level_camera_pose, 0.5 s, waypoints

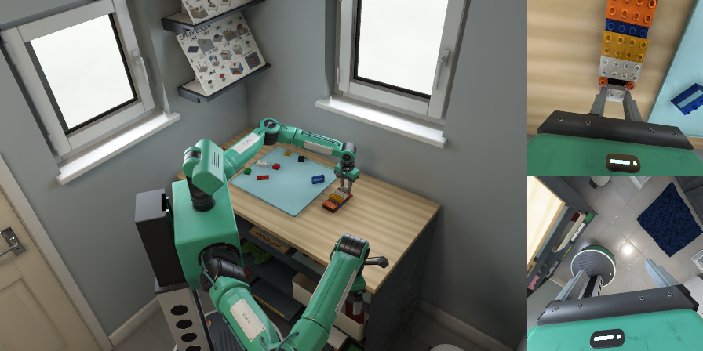R 171 1103 778, 0 100 0, 20 0 -98, 110. L 285 1325 1541, -1 100 0, -73 0 69, 30. Base. Camera 1374, -5 62 78, 100 8 0
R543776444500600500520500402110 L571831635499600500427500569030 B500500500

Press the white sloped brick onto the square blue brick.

L571834635500600500427500568017
